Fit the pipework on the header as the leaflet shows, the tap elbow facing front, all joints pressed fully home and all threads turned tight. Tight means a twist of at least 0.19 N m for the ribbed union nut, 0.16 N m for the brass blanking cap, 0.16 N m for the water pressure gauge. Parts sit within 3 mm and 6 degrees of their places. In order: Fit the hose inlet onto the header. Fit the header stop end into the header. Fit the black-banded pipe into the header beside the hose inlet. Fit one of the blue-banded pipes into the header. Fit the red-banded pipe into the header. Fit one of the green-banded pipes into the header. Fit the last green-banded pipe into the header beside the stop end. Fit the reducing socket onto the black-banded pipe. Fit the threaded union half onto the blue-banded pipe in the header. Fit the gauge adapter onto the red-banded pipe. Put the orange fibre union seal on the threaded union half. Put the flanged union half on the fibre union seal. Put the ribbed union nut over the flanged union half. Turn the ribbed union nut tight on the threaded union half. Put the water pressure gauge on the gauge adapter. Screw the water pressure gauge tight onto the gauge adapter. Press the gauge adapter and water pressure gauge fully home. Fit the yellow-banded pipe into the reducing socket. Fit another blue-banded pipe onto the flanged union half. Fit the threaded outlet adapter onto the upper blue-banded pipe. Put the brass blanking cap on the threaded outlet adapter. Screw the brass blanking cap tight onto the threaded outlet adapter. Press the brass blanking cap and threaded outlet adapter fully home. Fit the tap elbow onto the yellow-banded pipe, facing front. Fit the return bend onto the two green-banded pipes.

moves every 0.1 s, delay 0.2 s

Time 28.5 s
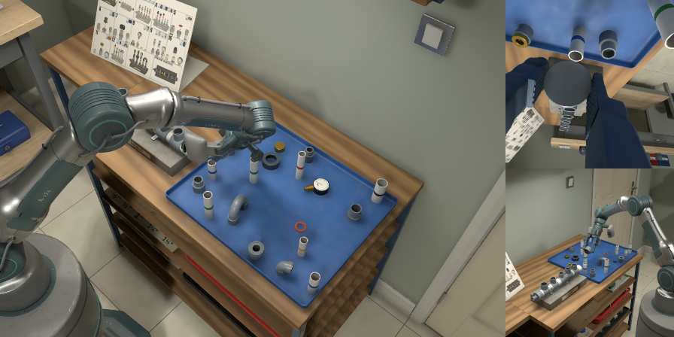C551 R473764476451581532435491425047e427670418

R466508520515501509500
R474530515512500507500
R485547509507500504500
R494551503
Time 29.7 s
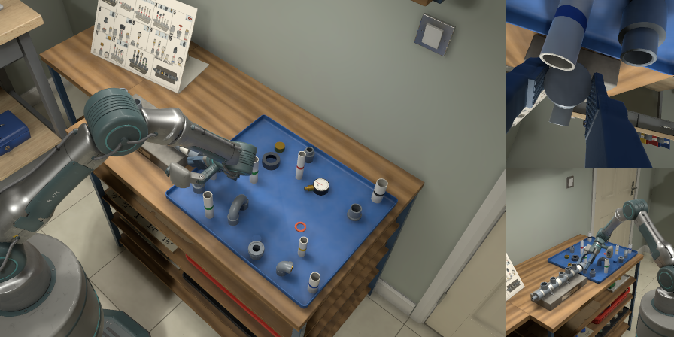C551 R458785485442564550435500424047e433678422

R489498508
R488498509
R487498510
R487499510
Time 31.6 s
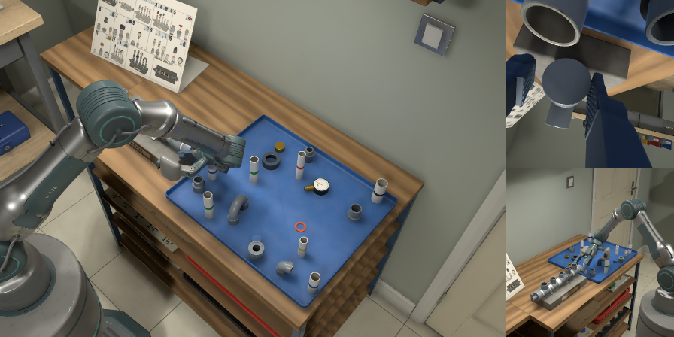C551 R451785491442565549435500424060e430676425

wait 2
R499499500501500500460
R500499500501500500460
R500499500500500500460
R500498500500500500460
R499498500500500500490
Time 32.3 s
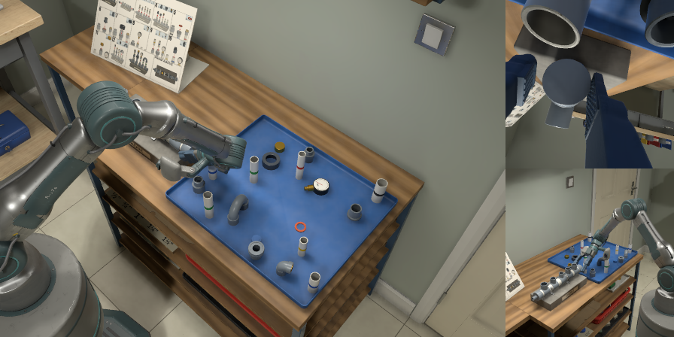C551 R451785491442564550435500424047e430677425

R499498499500500500490
R499499500500500499490
hold
hold
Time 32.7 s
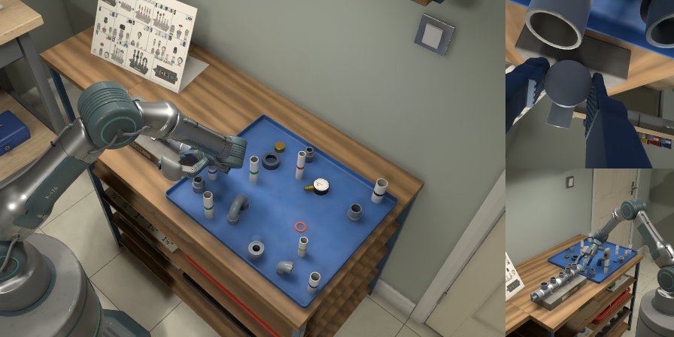C551 R452785491442564550435500424046e430677425

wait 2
R497498501
R496498502
R495499503
R494499504
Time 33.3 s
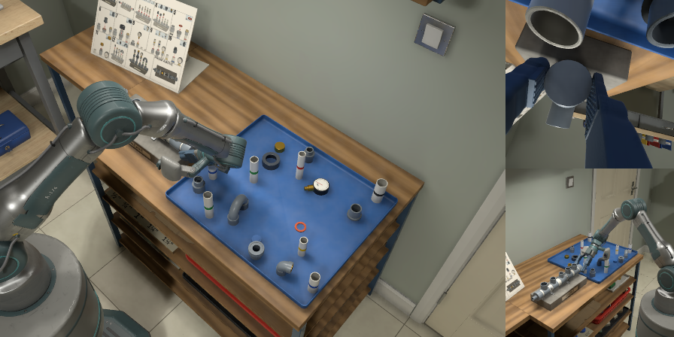C551 R451785491442564550435500424046e430677425

R493499505
hold
R493499505
hold
hold
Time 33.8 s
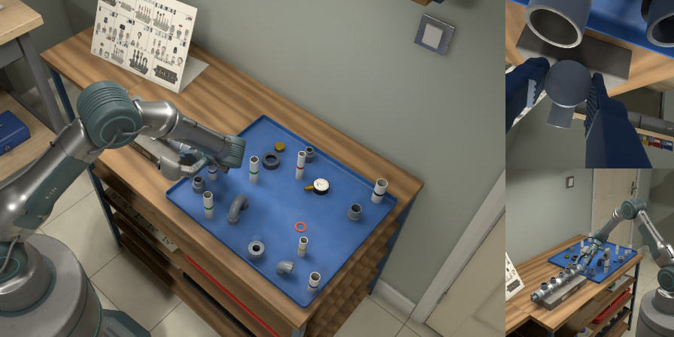C551 R451785491442565550435500424046e429676425

R495499502
R498499500500499501513
hold
R497499499
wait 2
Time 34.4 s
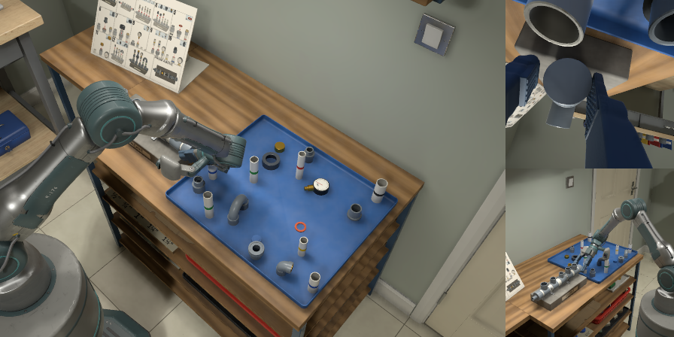C551 R451785492441564549435500424060e430677426

hold
hold
hold
hold
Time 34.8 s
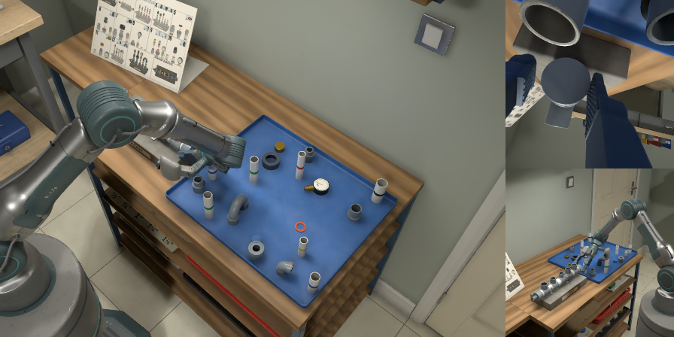C551 R451785491441564549435500424060e430677425

hold
R502495497
R506490493
R512481487
R515474483
R512466487
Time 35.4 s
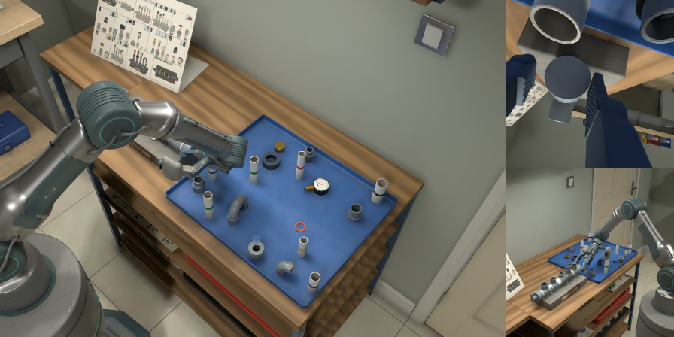C551 R453782488441564549435500424060e430675423

R506464493
R501469499
R499479500
R498489500
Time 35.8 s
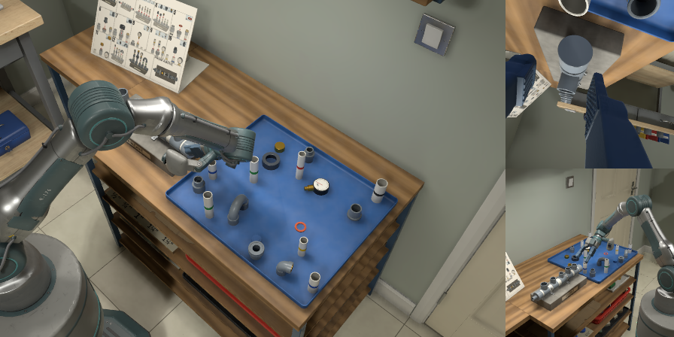C551 R457769485442564550435500424060e427670419

hold
hold
hold
hold
hold
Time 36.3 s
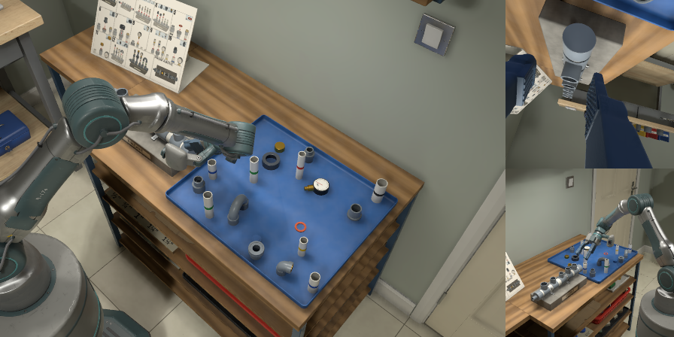C551 R457766485441564549435500424060e426669418

B502494499
B505485498
B510473496
B514462494
B517452493
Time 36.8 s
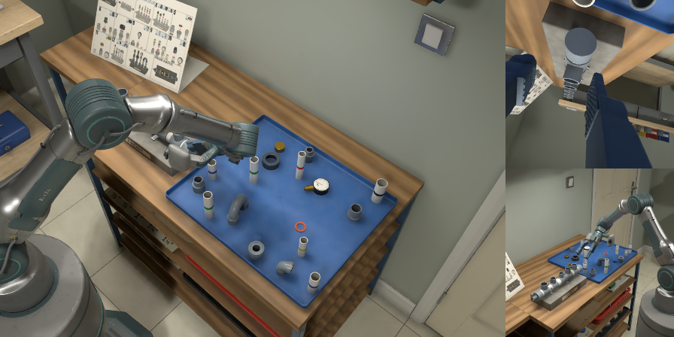C551 R463766483442564550435500424059e432669416

B520445492
B522439491
B523434490
B524432490
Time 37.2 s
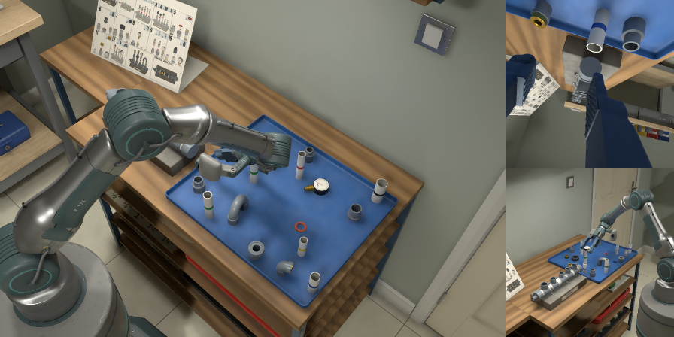C551 R487766474443564551433500426060e454669408

B524433490
B523435490
B521440491
B519446492
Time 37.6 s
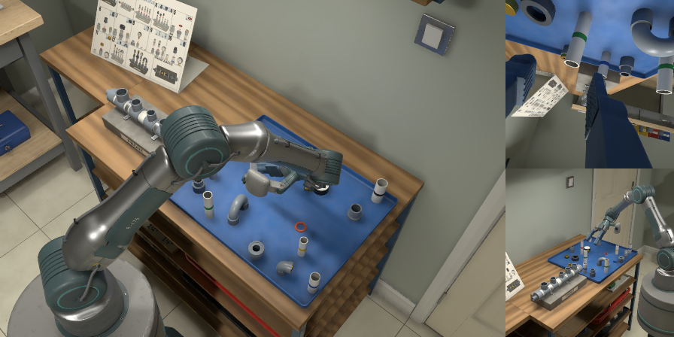C551 R517767462444564553431500427060e482669397

B516455494
B513464495
B509476496
B505488498
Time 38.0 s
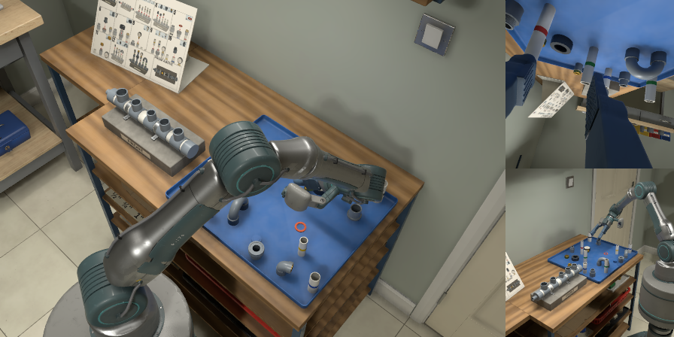C551 R537766453445564554430500429060e501669389

hold
hold
hold
hold
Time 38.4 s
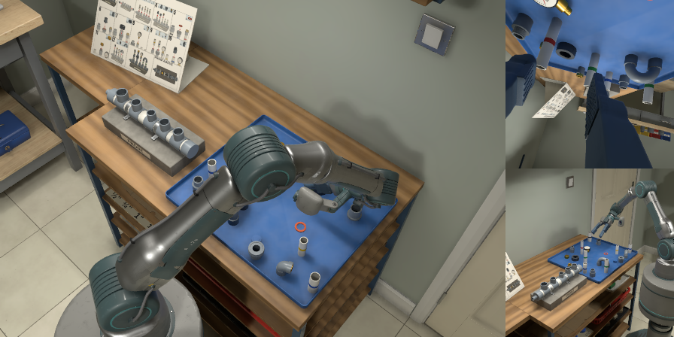C551 R540766452445564554430500429060e504669388

R504500501498500499500
R510501502494500498493
R519503504489501496500
R527505505486502495490
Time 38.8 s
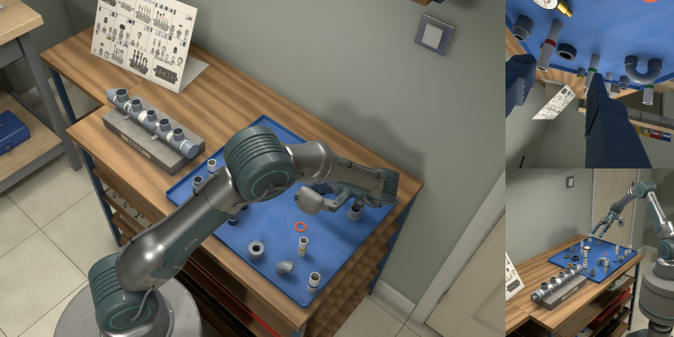C551 R542767452446565553430499429060e504669388

R532506505484502493500
R534506505483502492500
R535505506483503491500
R535505506484505491500
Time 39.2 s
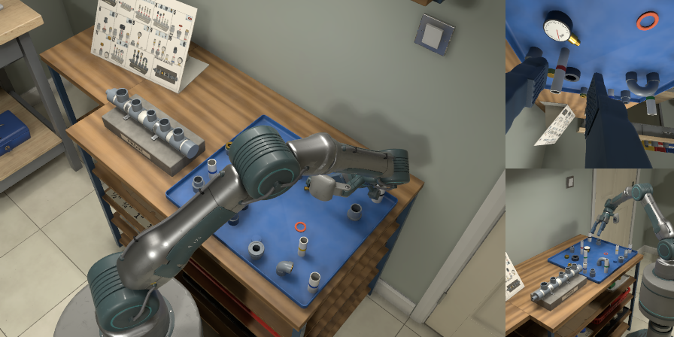C551 R555769454453580537428489432048e508675394

R534506506485506490500
R533506505485507488500
R533505506486507487500
R533504506487508487500
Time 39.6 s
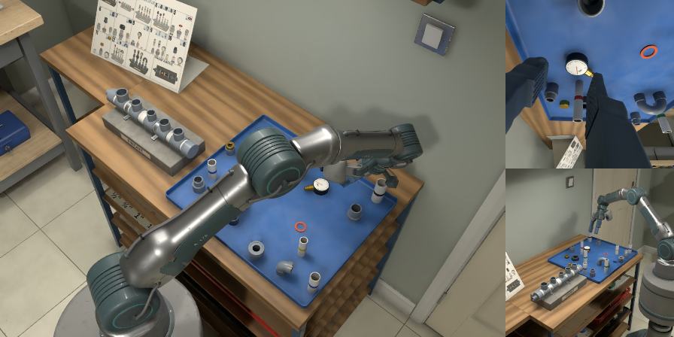C551 R568772456464591523422485439048e510681398

R533504506489508487500
R533504505490509486500
R532504505491509486500
R529504505491509486500
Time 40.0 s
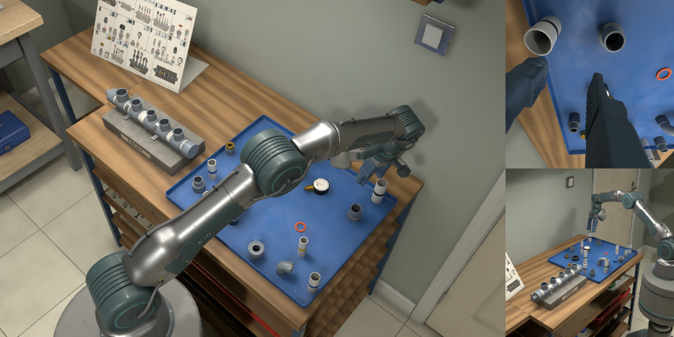C551 R583774459485599508413491452048e513691406

R520508504493506490500
R511511502496503494500
R504509500
hold
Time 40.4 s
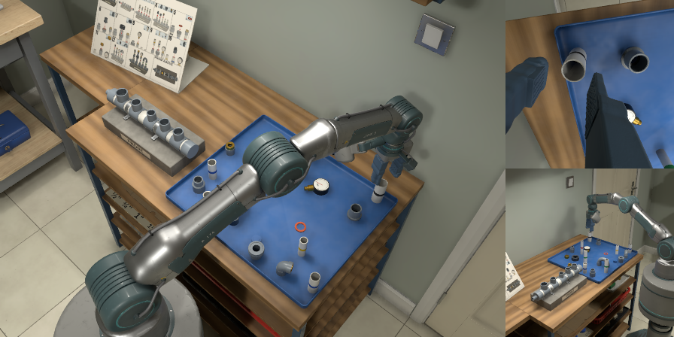C551 R592778461499600499408498461048e514697410

hold
hold
R498504500
R498511500500500499500
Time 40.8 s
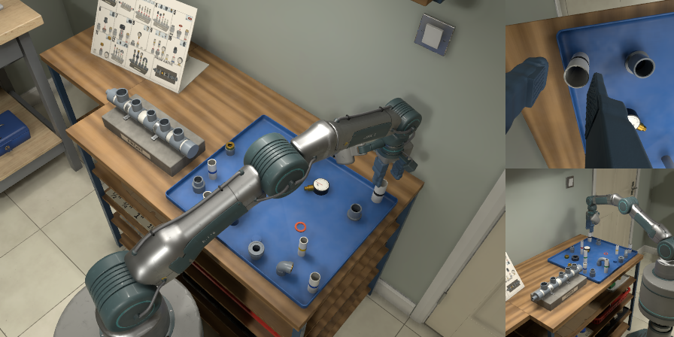C551 R593779461499600499408499461048e514698410

R498519500
R498523500
R499521500
R500515500
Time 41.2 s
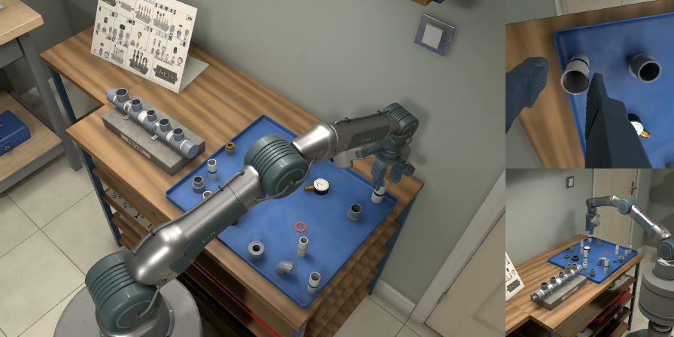C551 R593786461500600499408500461048e514700411

R499507500
hold
hold
R499498500500500500460
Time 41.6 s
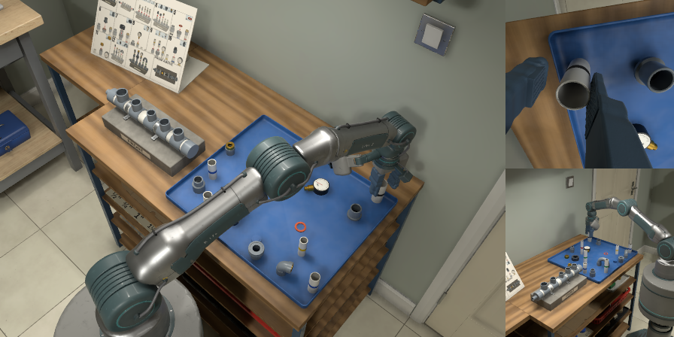C551 R593790461500600499408500461048e515702411

R499498500500500500460
R499498499500500500460
R498498499500500500460
R498498499500500500469
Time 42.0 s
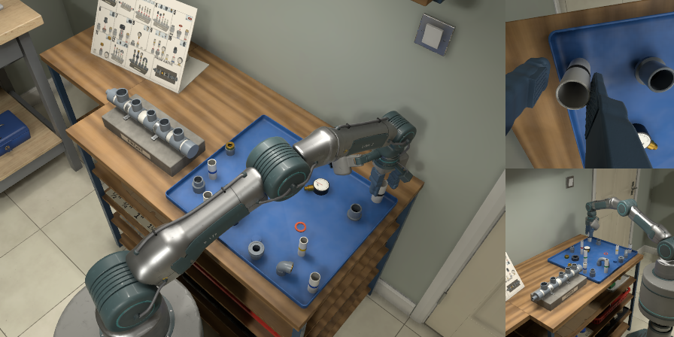C551 R593790461500600499408499461031e515702411

R498499500
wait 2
R499494500
R499489500
R499480500
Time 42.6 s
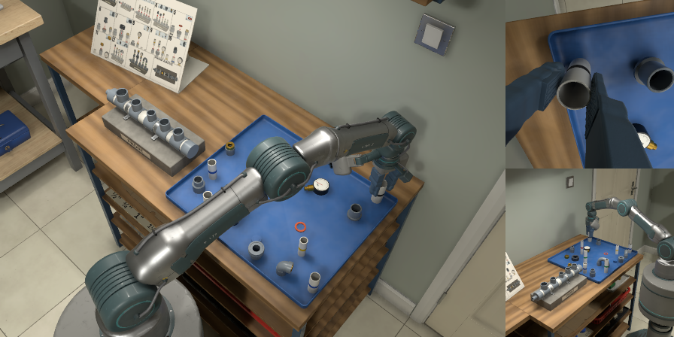C551 R593790461500600499408499461030e515702411

R498475499
R498477499
R498484499
R498492500
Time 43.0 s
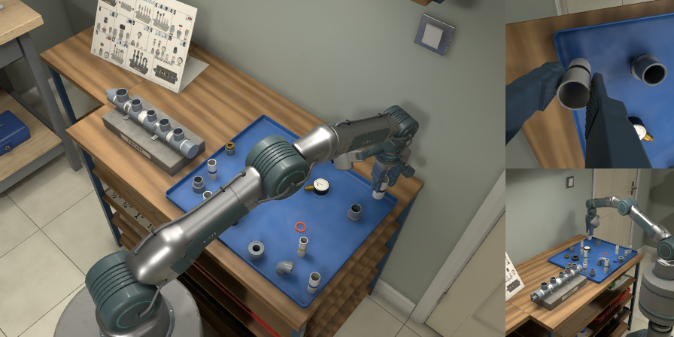C551 R593783461500600499408500461030e514699411

hold
hold
hold
hold
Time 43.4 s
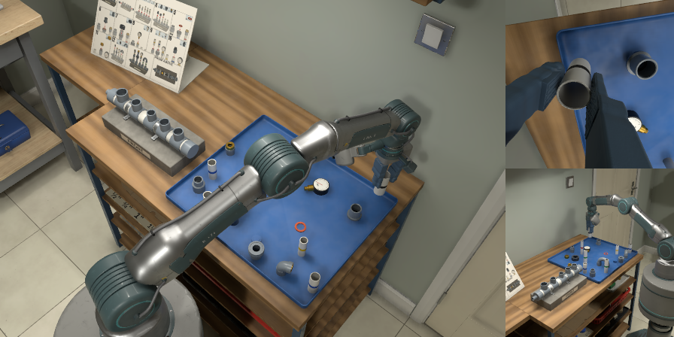C551 R593780461500600499408499461030e514698411

B500509500
B499524500
R497498501500500499500 B499541500
B498552501
B498555501
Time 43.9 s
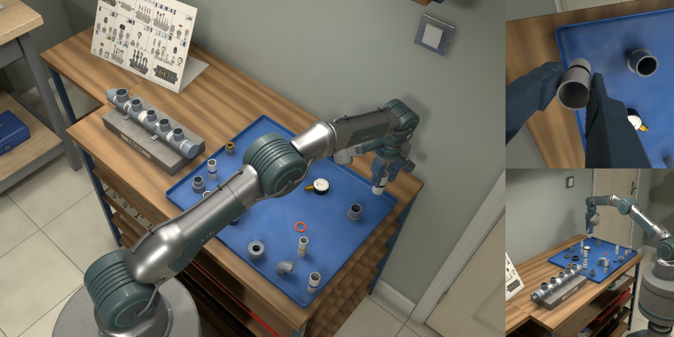C551 R589781464499600499408499461030e507698416

B498550501
B499538501
B500522501
hold
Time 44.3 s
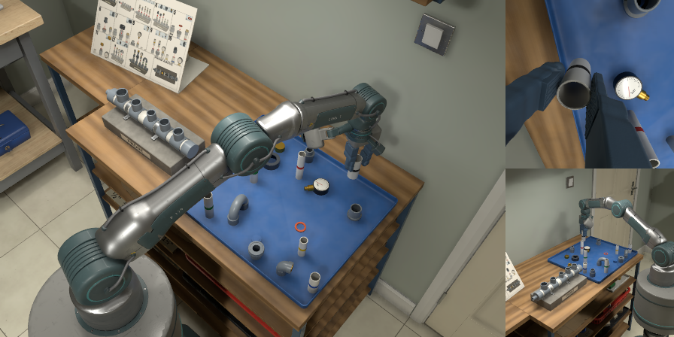C551 R572780478501600499408500460030e492698428

hold
hold
hold
hold
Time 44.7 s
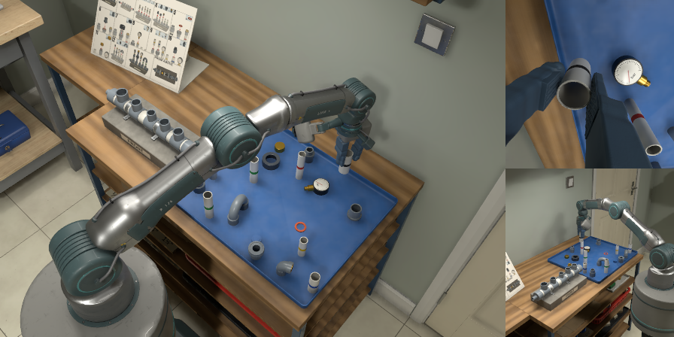C551 R570780480500600499408500460030e491698430

R498489500
R496479500
R488464503
R477458507
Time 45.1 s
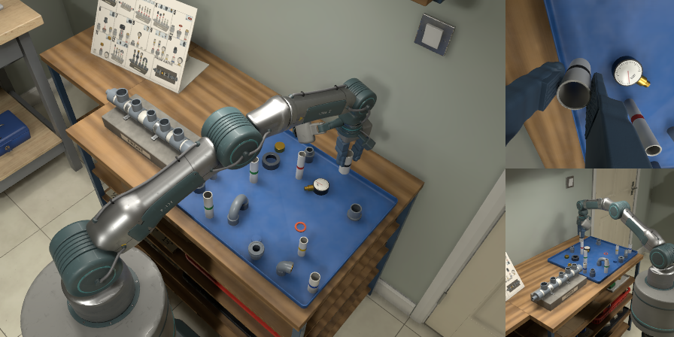C551 R570778480500600499408500460030e490697429

R463462513
R452475517500501500500
R445488520
R444493520
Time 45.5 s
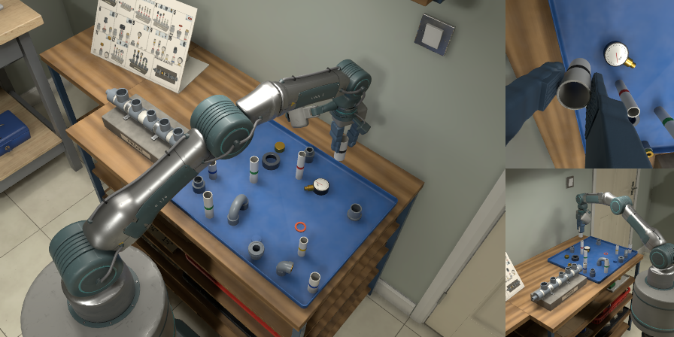C551 R562765483501600500408500460030e484687429

R443495520
R443495520500501501500
R443495521
R444495520
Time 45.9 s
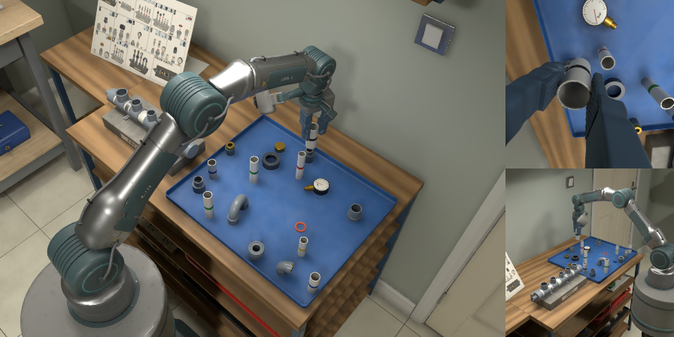C551 R538762492501600499408501461030e467670430

R444494520
R444495520500501501500
R443495520
R444496520
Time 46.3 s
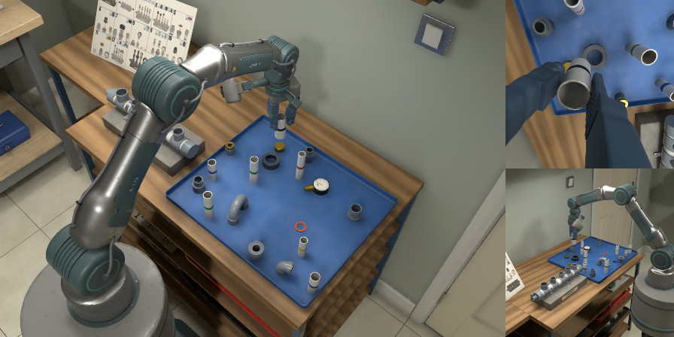C551 R515760500501600499407501462030e455663432

R444495520
R444495520
R444495520501501501500
R444495519
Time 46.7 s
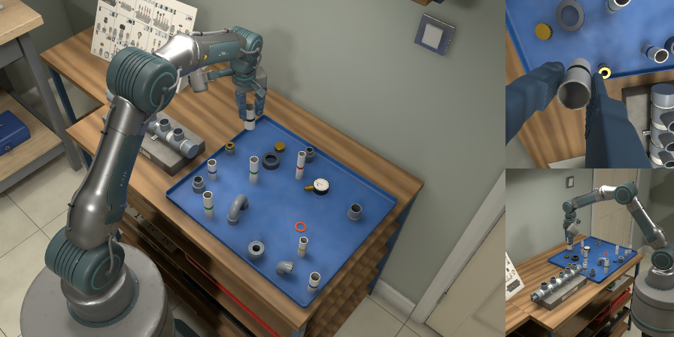C551 R493759508501600499407501463030e444659433

R444495519500501501500
R444495520
R444496520
R445496520
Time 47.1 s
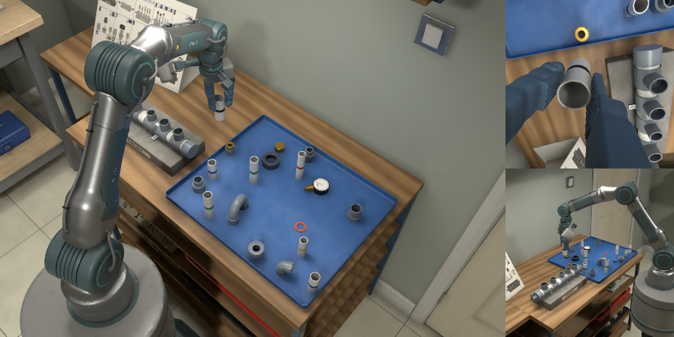C551 R473758515501600499407501464030e437658435

R445495519501501500500
R445495519
R444495519
R445495519500500501500
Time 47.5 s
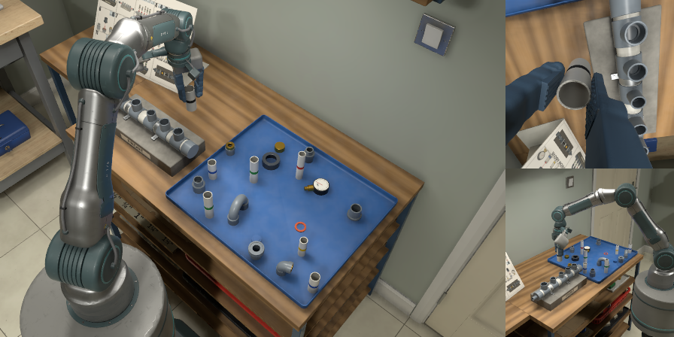C551 R448757524502600499406501465030e425658439

R445495520
R445495519500501501500
R444496519
R445495519501501501500
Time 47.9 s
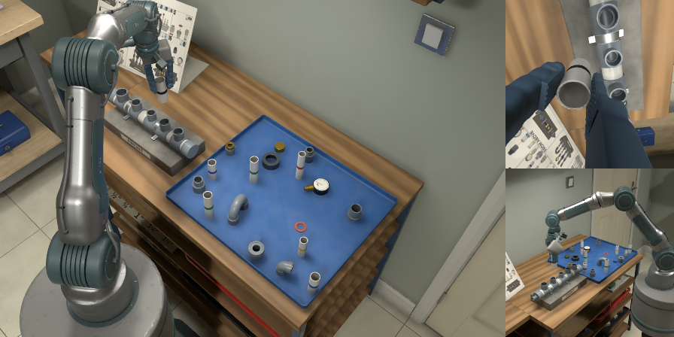C551 R426755533502600499406501466030e416661444

R446495519
R449496518
R462502513
R478508507
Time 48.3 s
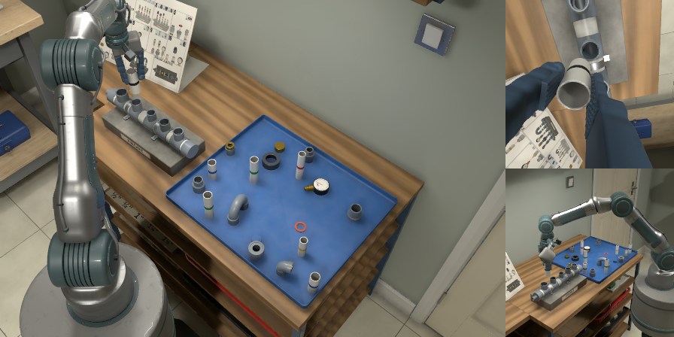C551 R404754541501600499406501467030e407666450

R492507501
R498502499
hold
hold
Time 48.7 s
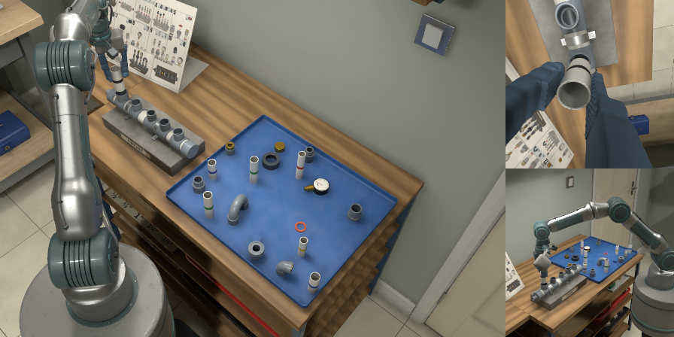C551 R396756544501600499406501467030e404669452

hold
hold
hold
R501499497
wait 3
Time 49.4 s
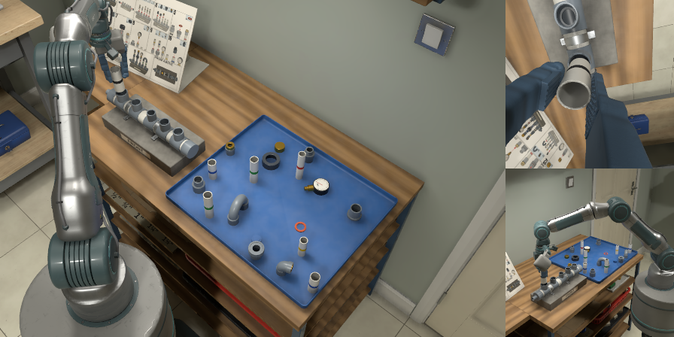C551 R396756543501600499406501467030e405669452

R501503499
R502507499500501500500
R502511499
R501511499
R500513499
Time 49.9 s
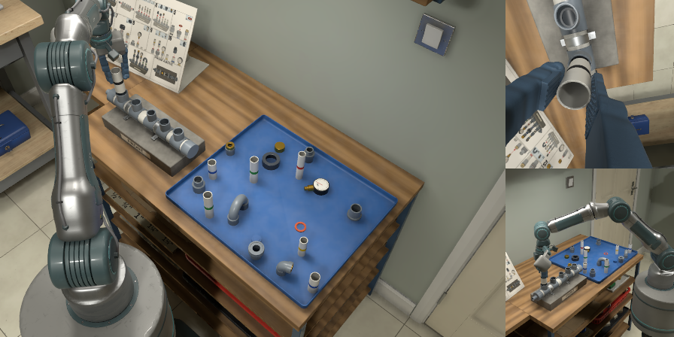C551 R396759544501600499405501468030e405669452

R500514498
R500514498
R500512498
R500508498
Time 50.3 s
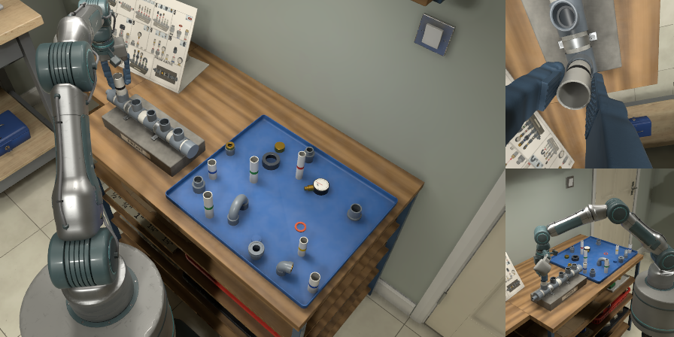C551 R396764544501600499405501468030e405671454

R500508497
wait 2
R500504498
R500500498499500500513
R499500498
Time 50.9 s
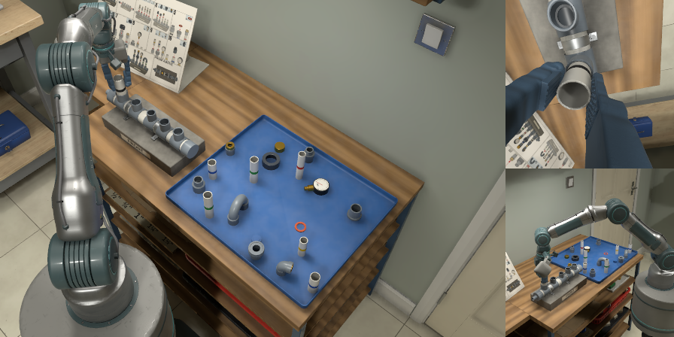C551 R396765544501600500405501468030e405671454

hold
R499498497
hold
hold
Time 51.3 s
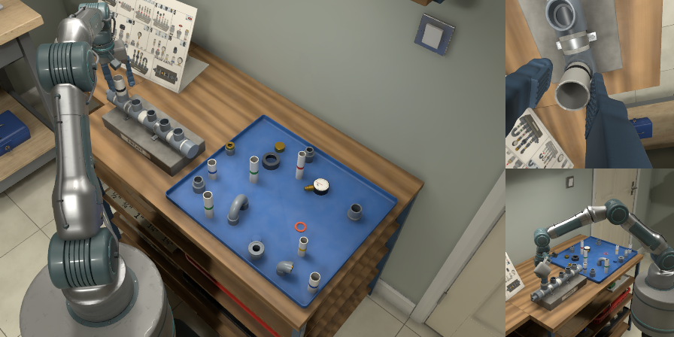C551 R396766544501600499405501468043e404671454

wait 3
R500490499
R500480499
R501465497
R505460493500502500500
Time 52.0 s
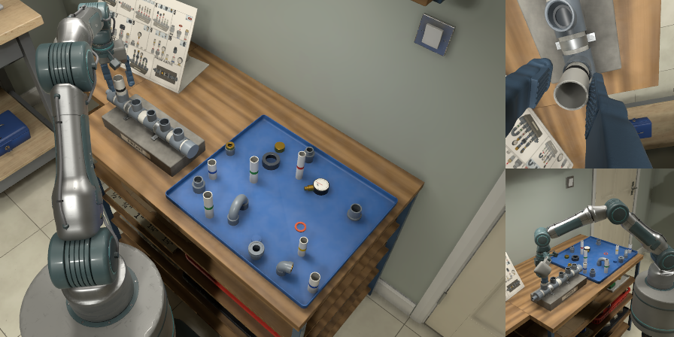C551 R396763543501600499405501468043e404670453

R519472483500507500500
R534493472500513500500
R544507465500516501500
R545508464500517500500
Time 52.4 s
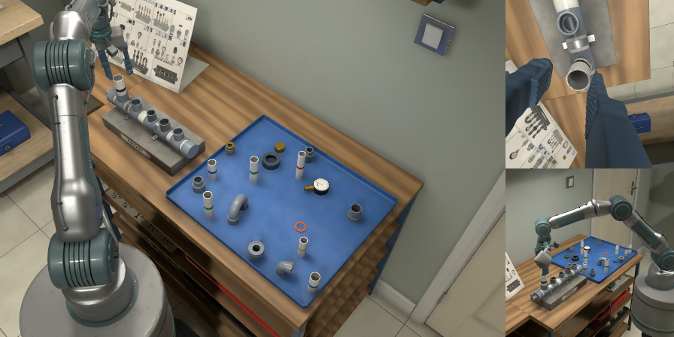C551 R400752539501600499404501474043e408663446

R544508464500517500500
R544508464500516499500
R544508464500516500500
R544508464500516500497
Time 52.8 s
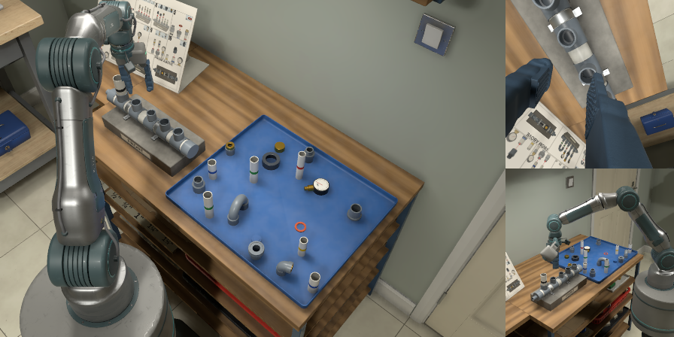C551 R418756526500600499400500497043e415655436

R544508465500517499500
R544508464499516499500
R544508464499516499500
R544508465500516500500
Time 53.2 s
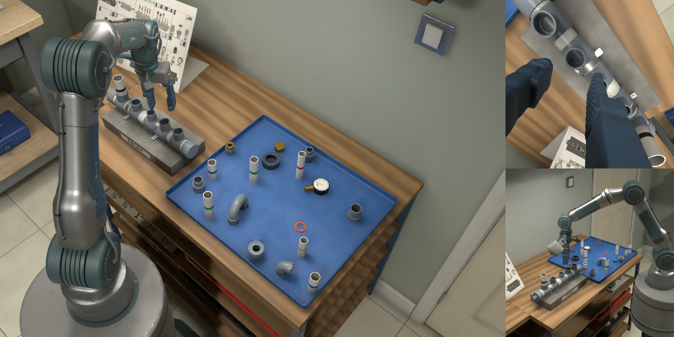C551 R436760512500600500402500520040e422651428

R544508465500516499500
R544509464500516499500
R543511465499516499500
R541515466499516499500
